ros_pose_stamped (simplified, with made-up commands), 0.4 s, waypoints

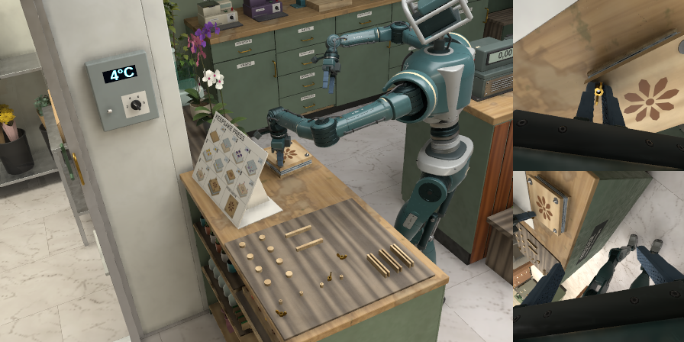R 526 -93 1070, -16 55 -82, 19 -80 -57, 110. L 510 346 934, 1 -1 -100, 40 -92 1, 13. Base. Camera -494 1814 2034, 51 -67 -54, -82 -56 -9
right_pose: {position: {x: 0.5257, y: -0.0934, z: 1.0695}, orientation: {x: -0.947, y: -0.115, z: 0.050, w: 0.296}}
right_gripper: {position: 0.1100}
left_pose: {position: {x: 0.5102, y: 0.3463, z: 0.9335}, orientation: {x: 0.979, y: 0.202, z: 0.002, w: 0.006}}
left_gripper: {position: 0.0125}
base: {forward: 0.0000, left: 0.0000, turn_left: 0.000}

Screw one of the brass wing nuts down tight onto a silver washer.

right_pose: {position: {x: 0.5258, y: -0.0933, z: 1.0694}, orientation: {x: -0.947, y: -0.115, z: 0.050, w: 0.296}}
left_pose: {position: {x: 0.5103, y: 0.3462, z: 0.9325}, orientation: {x: 0.993, y: -0.118, z: 0.001, w: 0.002}}
left_gripper: {position: 0.0002}
